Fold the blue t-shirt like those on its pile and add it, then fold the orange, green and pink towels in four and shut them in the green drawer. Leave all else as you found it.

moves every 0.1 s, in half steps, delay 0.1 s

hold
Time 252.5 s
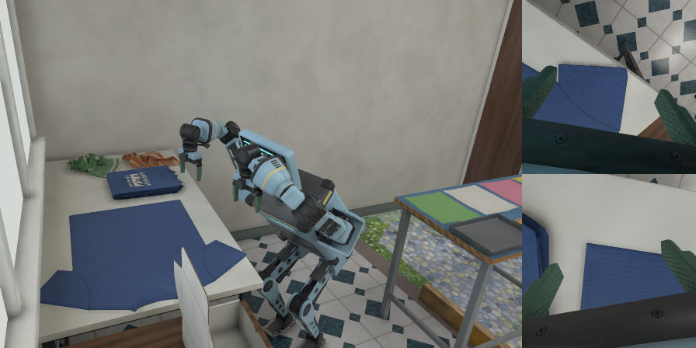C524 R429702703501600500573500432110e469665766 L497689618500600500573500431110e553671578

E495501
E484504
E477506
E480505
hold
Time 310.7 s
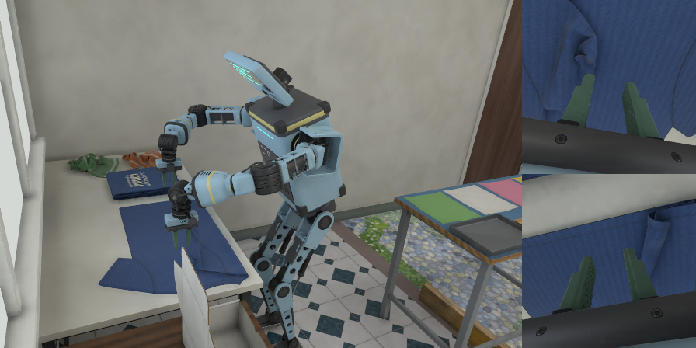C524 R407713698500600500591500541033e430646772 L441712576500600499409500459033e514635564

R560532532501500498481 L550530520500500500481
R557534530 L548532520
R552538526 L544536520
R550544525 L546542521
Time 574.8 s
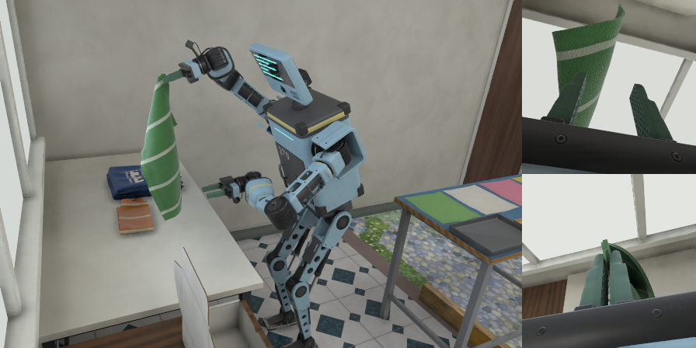C524 R417575631415534460458502591004e467586725 L453688637410509458542499409050e529679588

R504500502496502494500e508490502
R503506503493506490500
R504502506489510486500
R506502505486512483500
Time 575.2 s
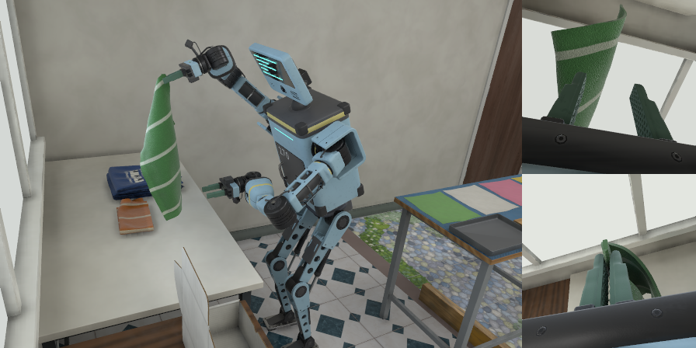C524 R417576632415537461461508592004e468584726 L452688637410509458542499409050e528679587

R506504505486512483500
R506506505486512483500
R506506507486512483500
R506504507486512483500
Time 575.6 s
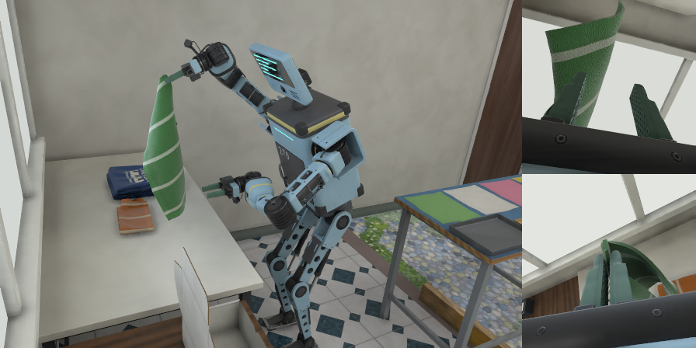C524 R418577633418544465472522593004e469584724 L452688637410509458542499409050e528679587

R506504507484512482500
R506504505484514482500
R506506505486512483500
R507506503486512483500
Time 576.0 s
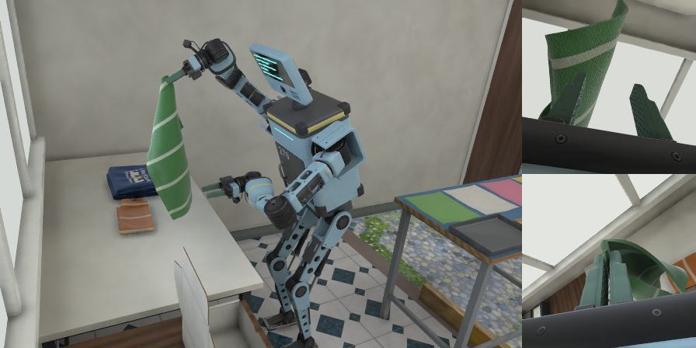C524 R420578635421551467484535592004e470584722 L452688637410509458542499409050e528679587

R505504504486512483500
R505504504486512483500
R505506504486512483500
R506506505486512483500
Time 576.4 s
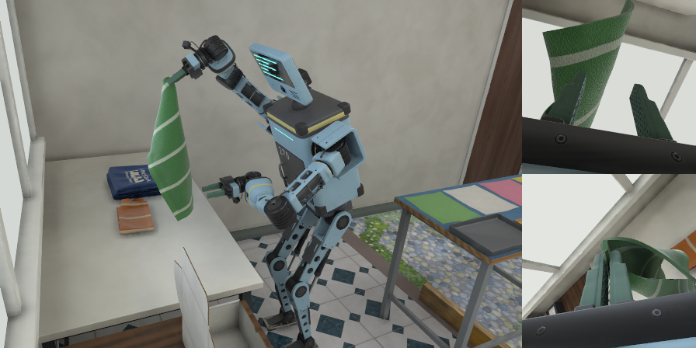C524 R421579636425558468497545589004e470584721 L453688637410509458542499409050e528679587

R506506505485512480500
R505504503485512480500
R505504503486514483500
R507504503487514485500e505494498
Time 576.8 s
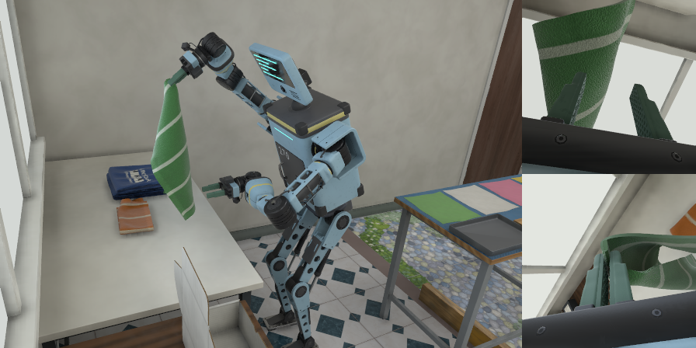C524 R422580636431565468512554583004e470585719 L452688637410509458542499409050e528679587

R505506504487514485500
R505504504485514484500
R505506503486516483500 L502502501
R505506503487518485500 L502502501
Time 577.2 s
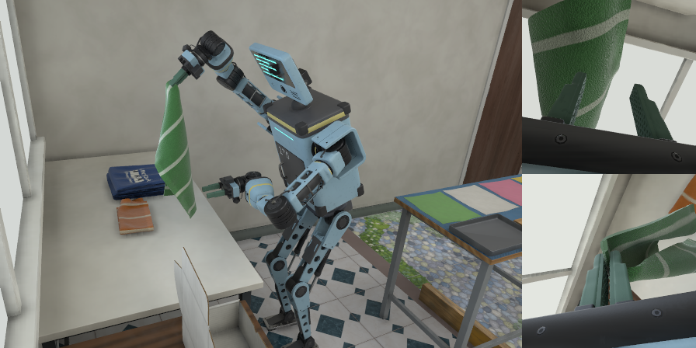C524 R423581637435569469527560575004e471584719 L453688637410509458542499409050e528679587

R505506503487516485500 L504502502
R505506503487516485500 L504502502
R503506503487516485500 L504502502
R504506502487516485500 L504502502
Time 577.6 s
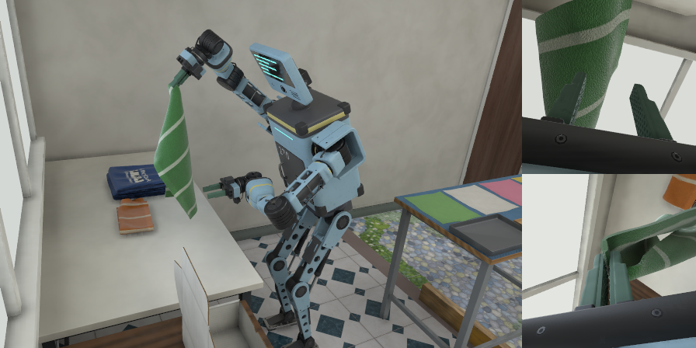C524 R424582638439573470543563565004e471585718 L453688638410509458542499409050e528679588

R505506503487516485500 L505502503502498501500
R505506503487518485500 L505502503
R505506503487518485500e504496502 L505504503500500500500
R504506500487516485500 L505504503
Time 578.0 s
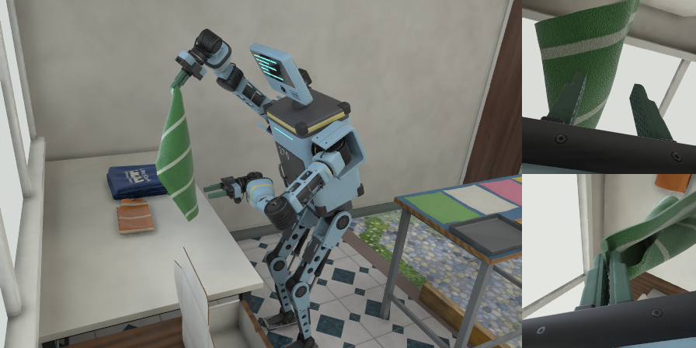C524 R425584638443577470557563553004e471585717 L454689638410509457543500410050e529680588

R504504502487516485500 L507504503
R505504503485516484500 L507504503
R505504503485516484500 L505504503
R504504502487516485500 L505504503
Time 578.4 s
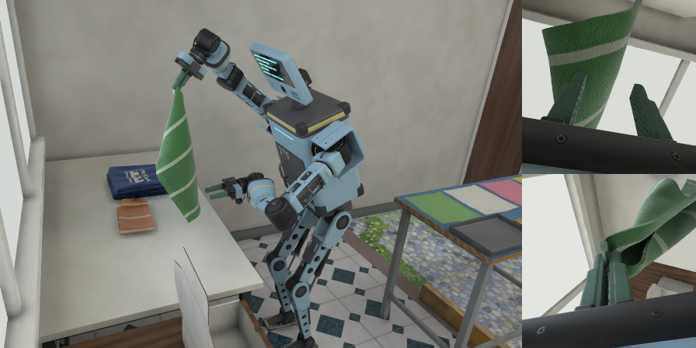C524 R426585639448579468569561539004e471585717 L456690639410509457543500410050e529681588

R504504502487516485500 L507504503
R506502501488518483500 L507502503
R505500503490518484500 L506502505
R505500503492518485500 L506504505501500498500
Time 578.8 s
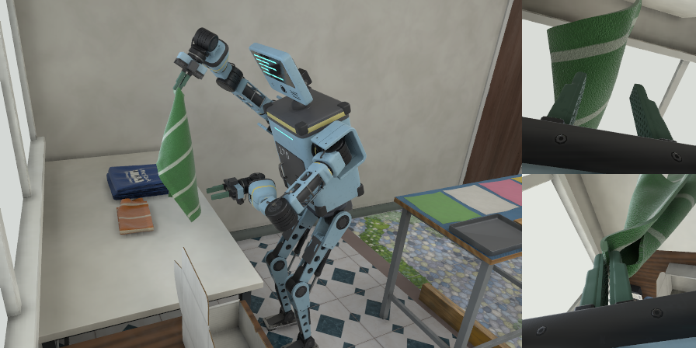C524 R427585639453582467580555525004e471586717 L457690639410509457543500410050e529681589

R504502502492520485500 L507504503502500496500
R505502503494520484500 L507504503502500496500e497498501
R505500503494520484500 L509506504502500496500
R505500503493520486500 L510506507502500496500
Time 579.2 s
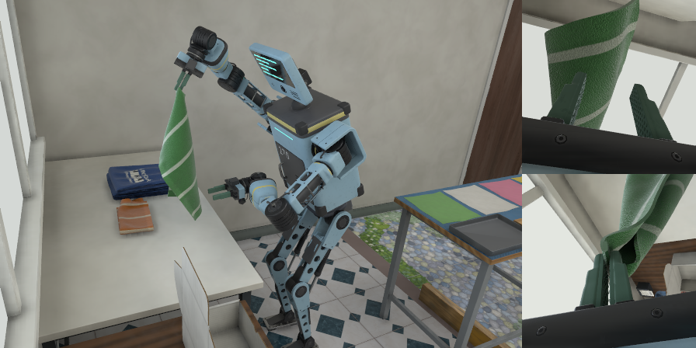C524 R428586640458585469588547510004e473585715 L459691640410511458543500410050e529682589

R505500504493518486500 L510504507
R505500503492518485500 L509504509502500496500
R505500503492520483500 L510506507e506514507
R504500502494520484500 L510506507502498496500e511520510
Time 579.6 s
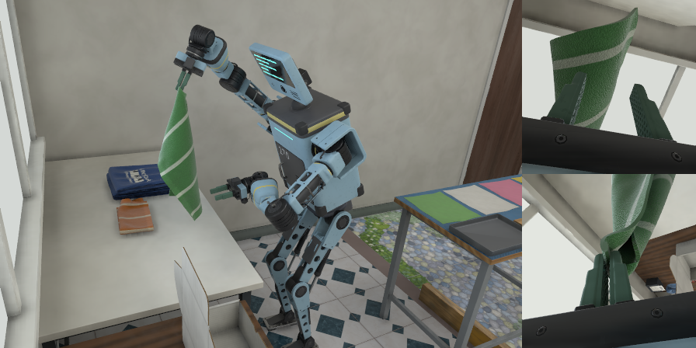C524 R429586640463588470593537495004e474585712 L461692642410514458543500410050e530683590

R504500500494520484500 L510506507e513522510
R505500503493520486500 L511504510503500497500e513520510
R505502503493520486500 L511506510e514520509
R503500503492520483500 L511504510501500498500e513520510
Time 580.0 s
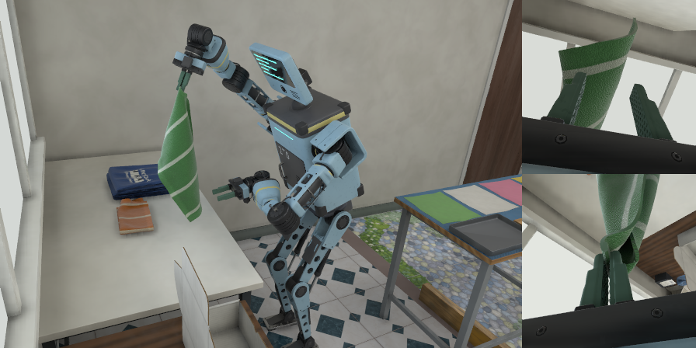C524 R430586640469590471594526480004e478584709 L463694644411517458543500410050e532687592

R506498501492518483500 L514506509502500496500e512520512
R508500502493518486500 L514506509502500496500e512522512
R505500503496514489500 L514506509502500496500e512520512
R500500504496508494500e503500499 L511504510e512518512
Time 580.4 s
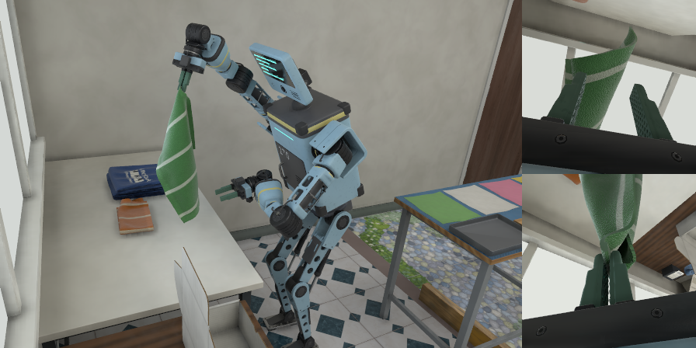C524 R431586641475592470593514466004e482584705 L466695646411519458543500410050e535692594

L508504506e513518510
L505504504e511514510
hold
hold
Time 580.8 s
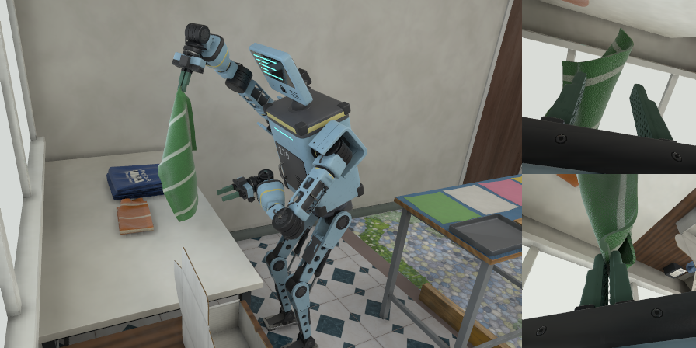C524 R431586641476592470592513464004e482584705 L467695647412520458543500410050e537695596

L501500498501500498500
L500500500
L500500500
hold
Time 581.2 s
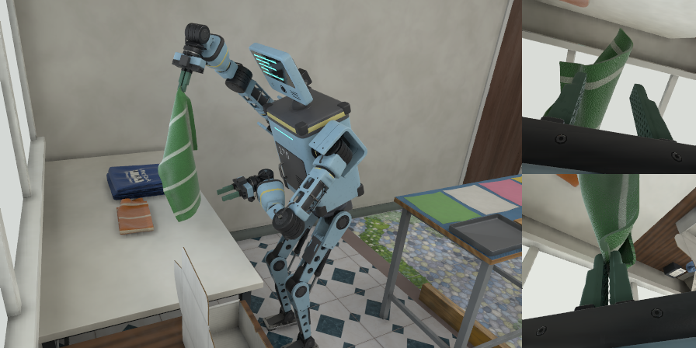C524 R431586641476592470592513464004e481584705 L467695647412521458543500410050e538695596

hold
hold
hold
hold
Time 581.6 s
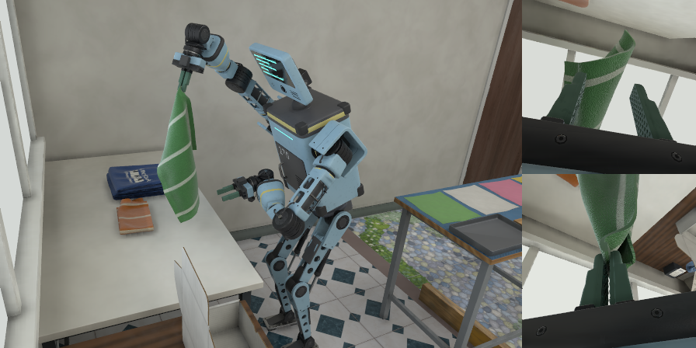C524 R431586641476592470592513464004e481584705 L467695647412521458543500410050e538695596

hold
hold
hold
hold
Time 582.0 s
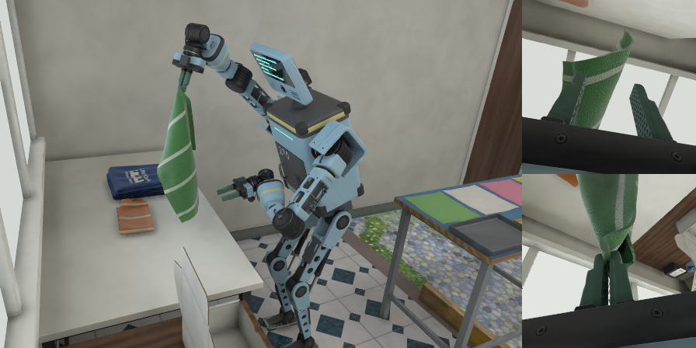C524 R431586641476592470592513464004e481584705 L467695647412521458543500410050e538695596

hold
hold
hold
hold
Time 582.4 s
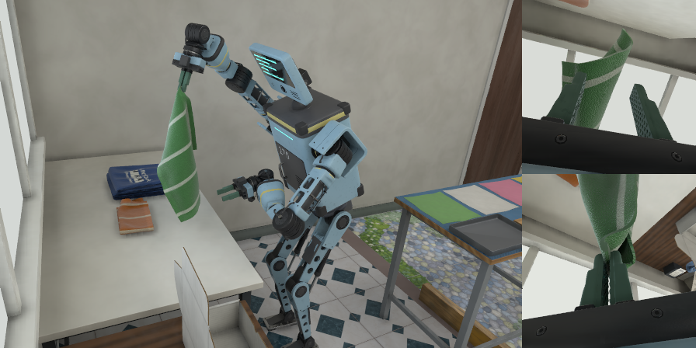C524 R431586641476592470592513464004e481584705 L467695647412521458543500410050e538695596

hold
hold
hold
hold
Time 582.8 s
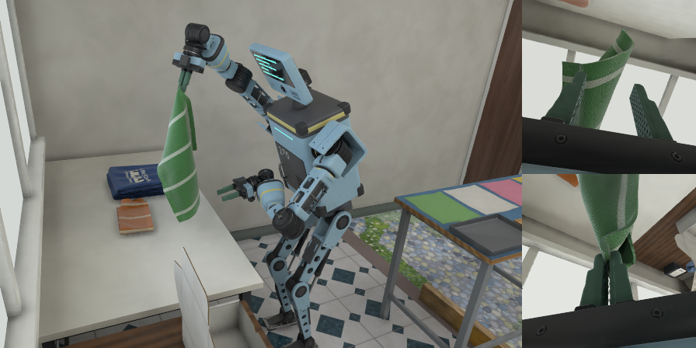C524 R431586641476592470592513464004e481584705 L467695647412521458543500410050e538695596

hold
hold
hold
hold
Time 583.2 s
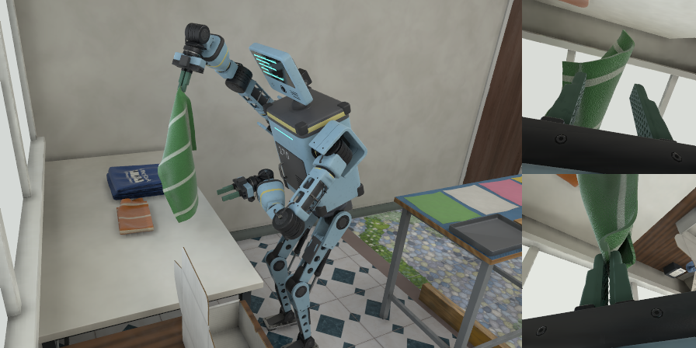C524 R431586641476592470592513464004e481584705 L467695647412521458543500410050e538695596

hold
hold
hold
hold
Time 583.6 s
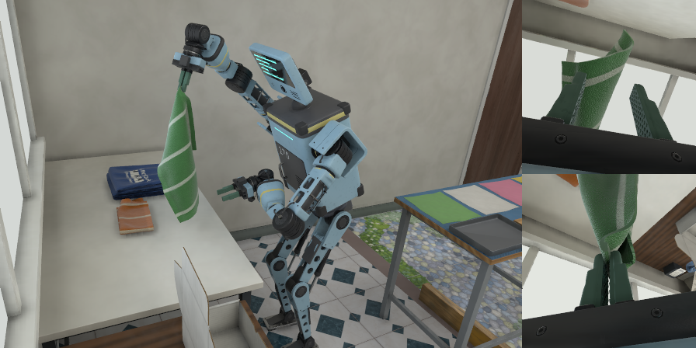C524 R431586641476592470592513464004e481584705 L467695647412521458543500410050e538695596

hold
hold
hold
hold
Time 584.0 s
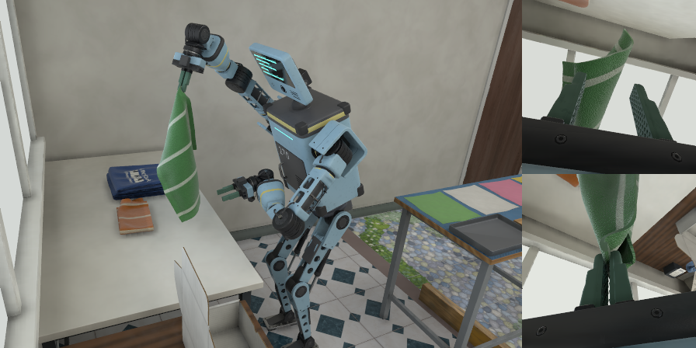C524 R431586641476592470592513464004e481584705 L467695647412521458543500410050e538695596

hold
hold
hold
hold
hold
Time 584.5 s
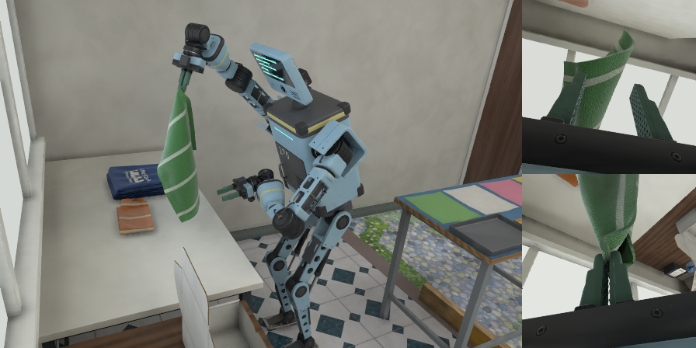C524 R431586641476592470592513464004e481584705 L467695647412521458543500410050e538695596

hold
hold
hold
hold
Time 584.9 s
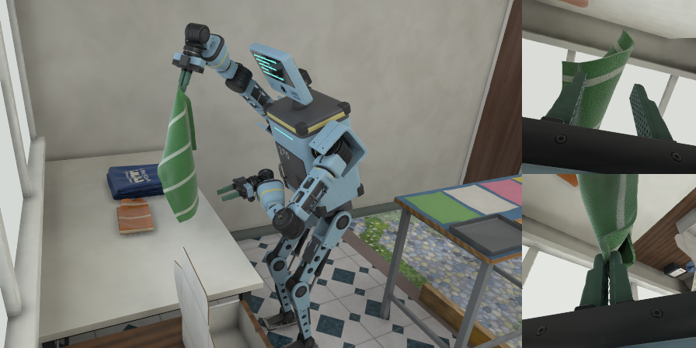C524 R431586641476592470592513464004e481584705 L467695647412521458543500410050e538695596

hold
hold
hold
R500500500499504497500
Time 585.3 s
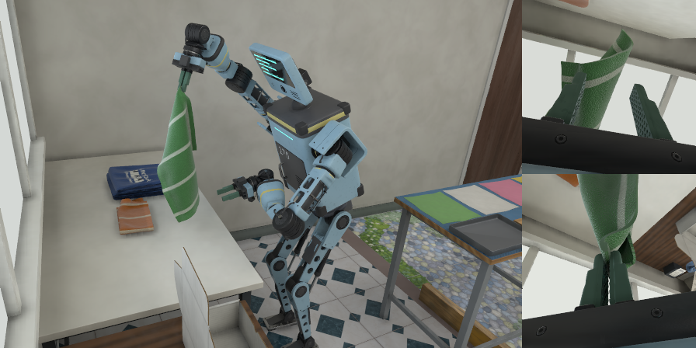C524 R431586641476592470592513464004e481584705 L467695647412521458543500410050e538695596

R499500502497510497500 L501500503e509512509
R499498502496516494500 L500498504e514518513
R496500505494518493500e497500503 L502498505e512516512
R499498502493520492500 L500496504499500502500e508512511
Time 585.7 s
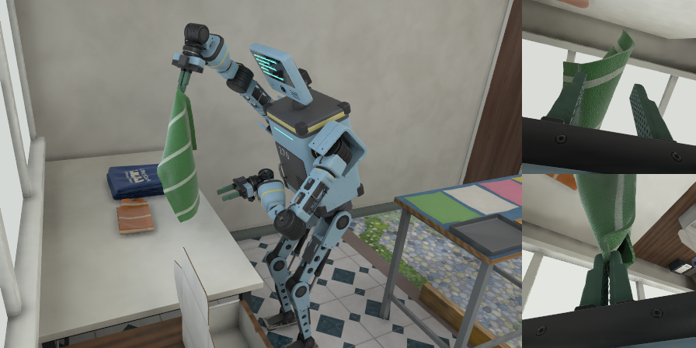C524 R431586641476592469590509457004e483584704 L467695648412521458543500410050e539697598

R496502505493520490500 L499500506e510514511
R497498505493520490500 L499498506e509514513
R499498502493520492500 L503500503e512514512
R498500504493520492500 L503498503e512512512
